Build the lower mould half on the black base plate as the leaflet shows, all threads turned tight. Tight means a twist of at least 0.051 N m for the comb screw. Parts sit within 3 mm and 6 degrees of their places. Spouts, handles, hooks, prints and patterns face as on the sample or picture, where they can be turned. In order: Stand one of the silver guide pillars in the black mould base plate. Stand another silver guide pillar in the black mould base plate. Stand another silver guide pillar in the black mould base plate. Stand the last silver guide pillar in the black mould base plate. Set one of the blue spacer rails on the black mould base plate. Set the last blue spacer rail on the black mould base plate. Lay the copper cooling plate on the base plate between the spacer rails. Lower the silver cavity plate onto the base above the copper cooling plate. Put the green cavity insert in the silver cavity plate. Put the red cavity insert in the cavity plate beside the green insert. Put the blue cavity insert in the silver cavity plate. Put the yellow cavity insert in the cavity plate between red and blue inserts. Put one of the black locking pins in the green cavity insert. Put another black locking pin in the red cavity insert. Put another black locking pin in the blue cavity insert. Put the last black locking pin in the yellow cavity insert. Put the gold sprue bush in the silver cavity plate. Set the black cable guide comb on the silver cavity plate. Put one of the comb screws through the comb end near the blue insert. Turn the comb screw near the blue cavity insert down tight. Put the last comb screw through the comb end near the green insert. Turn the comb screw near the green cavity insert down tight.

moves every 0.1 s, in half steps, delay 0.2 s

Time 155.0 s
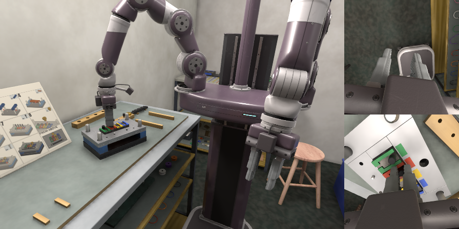C521 R434595448499600499462500593011e467476455 L550585348485598484429501570036e577469388

hold
R502514502
R502512502
R502506502
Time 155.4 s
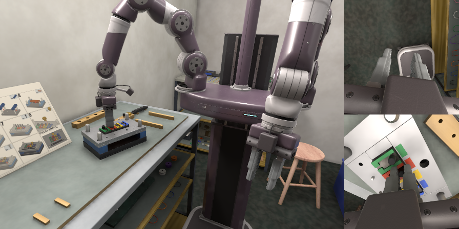C521 R434595448498600499462500593011e467477455 L550585349485598484429501570036e577469388

R502498502500500500510
hold
hold
hold
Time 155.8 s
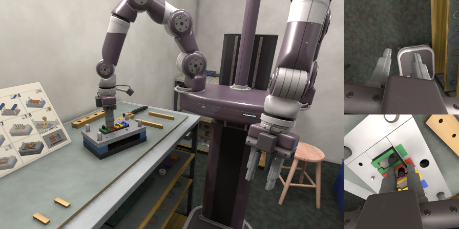C521 R434595448498600499462500592020e467476455 L549585348485598484429501570036e577469388

hold
hold
R502480502
R501466506
R499466527
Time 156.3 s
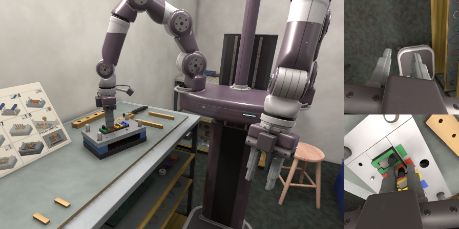C521 R434595448498600499462500593020e467476455 L549585348485598484429501570036e577469388

R493474552500502500500
R486482580
R481490599502502498517
R481500607502502498500
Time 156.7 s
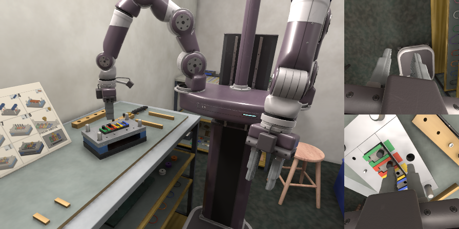C521 R433588456498600499463500593020e470472459 L550585348485598484429501570036e577469388

R483512607502504500500
R485528598
R487540586
R491538561
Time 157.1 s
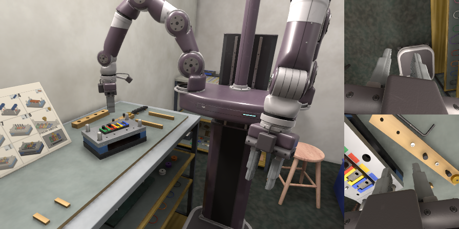C521 R428590478499600499465501594037e468474472 L549585349485598484429501570036e577469388

R495528538504502499500
R499514518
R503504506
R504500499500500502500
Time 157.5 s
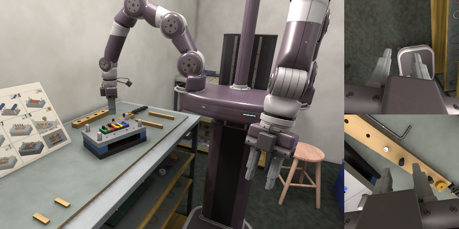C521 R426597490500600500466500594037e462481480 L549584349485598484429501570036e577469388

R502498500
hold
R503498504
R511498518500506500500
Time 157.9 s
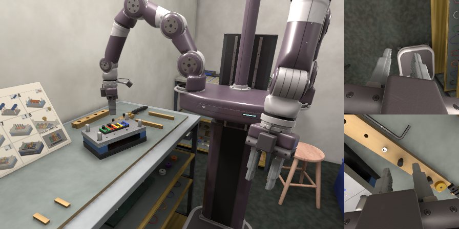C521 R426598490499600500466500594037e462481480 L550585349485598484429501570036e577469388

R521498539500514500500
R534498563500522500500
R541498578500528500500
R535498567500524500500
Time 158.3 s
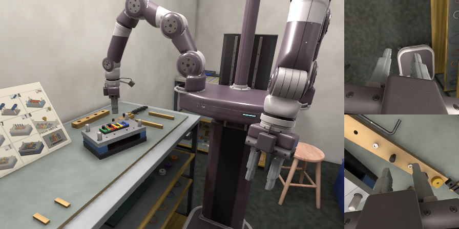C521 R429598496499600500472500596037e463481483 L549585348485598484429501570036e577469388

R525498546502516500500
R514498524502508500500
hold
hold
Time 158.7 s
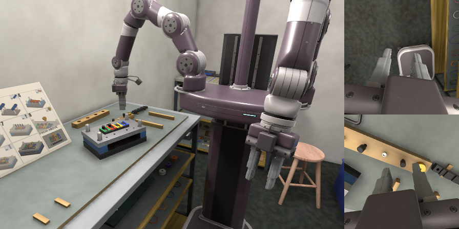C521 R436597509499600500488500599037e467480491 L550584349485598484429501570036e577469388

hold
R502520500
R504540499500500500486
R504542499
